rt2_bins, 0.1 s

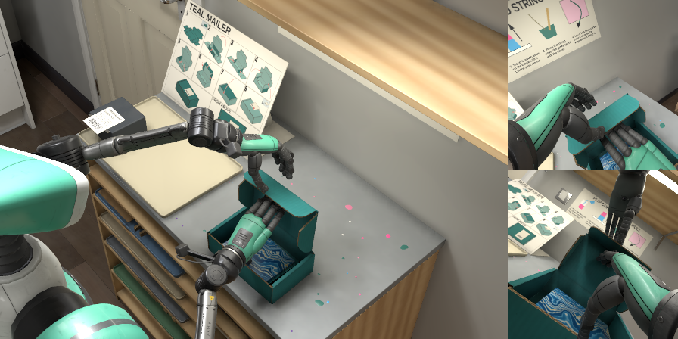R 572 16 920, 73 20 -65, 63 17 76, 96, tips 9 -37 104, 21 118 117, 4 119 117, -13 119 114, -28 115 94. L 611 17 1048, 13 -34 -93, -97 17 -19, 45, tips 16 -16 124, 21 -76 125, 4 -76 125, -13 -77 122, -27 -79 110. Base. Camera -104 -717 2083, 47 53 -70, 75 -66 1

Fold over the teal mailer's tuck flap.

0 128 128 128 128 128 128 0 128 128 128 128 128 128 128 128 128 128 128 128 128 128 128 128 127 126 128 125 128 116 128 128 128 128 128 128 128 128 128 128 128 128 128 128 128 128 128 128
